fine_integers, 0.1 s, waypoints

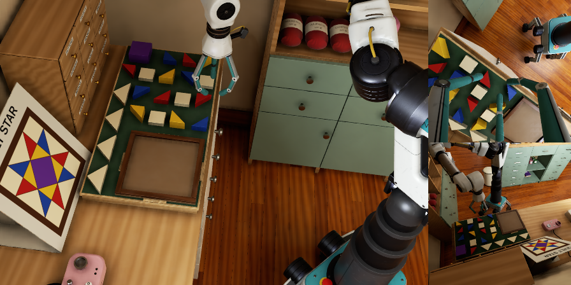R 172 -580 127, 0 1 -100, 61 79 1, 54, tips 0 -52 200, 21 13 199, -21 12 199. Base. Camera 855 156 1165, -43 -44 -79, -77 63 6
17196,-57991,12748,-10138,-29712,-205,5411,0,-5154,19953,2101,1271,19928,-2101,1216,19928,0,0,0

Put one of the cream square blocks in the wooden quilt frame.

14543,-64664,9113,-10724,-29527,-33,5434,0,-5160,19950,2180,1287,20012,-2180,1268,20012,1,20,-1
